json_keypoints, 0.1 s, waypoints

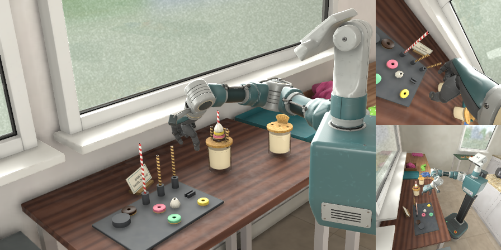R 544 -198 218, -10 -24 -97, 92 -39 0, 39, tips 15 10 124, 15 83 126, 6 44 74, -10 40 66, -21 39 59. Base. Camera -36 1010 816, 40 -84 -37, -91 -41 -6
{"arm": {"points": [556.3, -168.9, 334.3, 517.2, -186.4, 218.5, 571.3, -209.1, 218.5], "thumb": [14.8, 9.8, 124.1], "index": [14.8, 83.4, 125.5], "middle": [6.3, 43.7, 74.2], "ring": [-9.6, 40.0, 65.7], "little": [-21.0, 39.3, 59.3]}, "base": [0.0, 0.0, 0.000]}

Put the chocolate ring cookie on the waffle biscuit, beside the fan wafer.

{"arm": {"points": [591.3, -85.7, 315.7, 554.3, -107.9, 199.9, 610.7, -123.8, 199.8], "thumb": [14.8, 9.9, 124.2], "index": [14.8, 83.7, 125.5], "middle": [6.3, 43.6, 74.2], "ring": [-9.6, 39.9, 65.6], "little": [-20.8, 39.3, 59.3]}, "base": [-0.7, -0.7, 0.000]}
